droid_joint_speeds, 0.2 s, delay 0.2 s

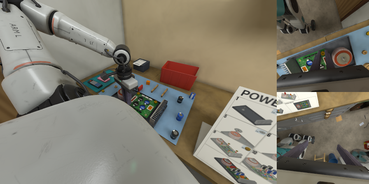R joints 30 116 -7 120 123 -99 24, 275 -416 216, 0 0 -100, 0 -100 0, 128. L joints 21 124 -33 138 -72 62 36, 251 397 55, 0 0 -100, -14 99 0, 17. Torso joints 365. Base. Head 58 42. Camera 115 70 441, 40 63 -67, 84 -54 0

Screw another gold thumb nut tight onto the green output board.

[-0.01, 0.00, 0.01, 0.00, 0.00, 0.00, 0.00, 0.00, 0.00, 0.00, 0.00, 0.00, 0.00, 0.00, 0.00, 1.00, 0.000, 0.000, 0.000, 0.00, 0.00, 0.00]
